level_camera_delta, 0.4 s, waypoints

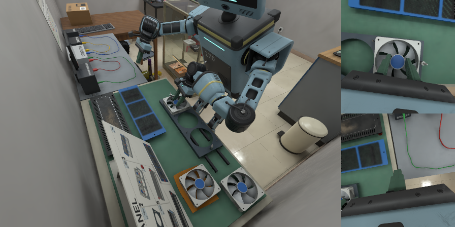R -172 505 871, -36 91 -21, -51 0 86, 0. L 64 605 634, -40 90 -15, -36 -1 93, 39. Base. Camera 1515, 4 75 67, 100 -5 0

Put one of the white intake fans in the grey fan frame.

R500500500500500500501 L500503500500500499515 B500500500
